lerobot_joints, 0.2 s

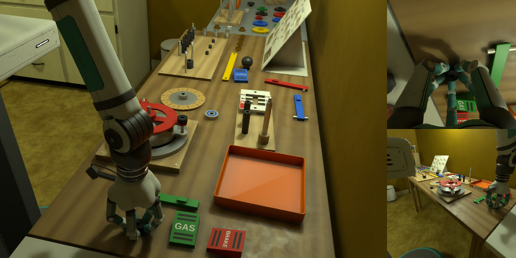R joints 18 51 103 0 26 -48, 549 -162 15, 0 0 -100, 86 51 0, 27, tips 0 -21 146, 21 -5 146, 13 18 146, -12 18 146, -21 -7 146. Torso joints 754. Camera 787 -616 613, -21 80 -56, 96 27 2
{"j1.pos": 18.3, "j2.pos": 51.0, "j3.pos": 102.7, "j4.pos": -0.5, "j5.pos": 26.1, "j6.pos": -48.2, "grip.pos": 17, "thumb_x.pos": 0.0, "thumb_y.pos": -20.8, "thumb_z.pos": 146.2, "index_x.pos": 20.9, "index_y.pos": -4.9, "index_z.pos": 146.3, "middle_x.pos": 13.2, "middle_y.pos": 18.5, "middle_z.pos": 146.3, "ring_x.pos": -12.0, "ring_y.pos": 17.7, "ring_z.pos": 146.1, "little_x.pos": -20.5, "little_y.pos": -7.1, "little_z.pos": 146.5, "t1.pos": 753.8}

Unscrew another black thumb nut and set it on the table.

{"j1.pos": 18.3, "j2.pos": 50.8, "j3.pos": 102.7, "j4.pos": -0.5, "j5.pos": 26.2, "j6.pos": -48.2, "grip.pos": 20, "thumb_x.pos": 0.0, "thumb_y.pos": -22.8, "thumb_z.pos": 146.2, "index_x.pos": 22.9, "index_y.pos": -5.9, "index_z.pos": 146.3, "middle_x.pos": 14.2, "middle_y.pos": 20.5, "middle_z.pos": 146.3, "ring_x.pos": -14.0, "ring_y.pos": 19.8, "ring_z.pos": 146.1, "little_x.pos": -22.5, "little_y.pos": -8.1, "little_z.pos": 146.5, "t1.pos": 753.8}
